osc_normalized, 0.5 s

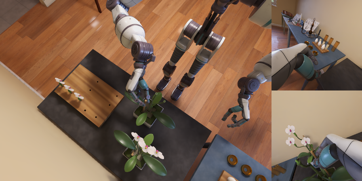R 592 -33 348, 27 78 -57, 93 -36 -5, 0, tips 21 44 153, 24 69 155, 9 55 79. L 342 426 133, 74 -27 -62, -35 -94 -1, 12, tips 21 -35 153, 23 -81 155, 9 -54 93. Base. Camera 786 56 1147, -26 -19 -95, -59 81 0

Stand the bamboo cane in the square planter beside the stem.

[-0.001, 0.000, -0.072, 0.000, 0.000, 0.000, 1.00, 0.008, 0.006, -0.001, -0.003, 0.007, 0.005, 0.000, 0.000, 0.000, 0.000, 0.000, 0.000, 0.000, 0.000, 0.000, 0.80, 0.000, 0.000, 0.000, 0.000, 0.000, 0.000, 0.000, 0.000, 0.000, 0.000, 0.000, 0.000]
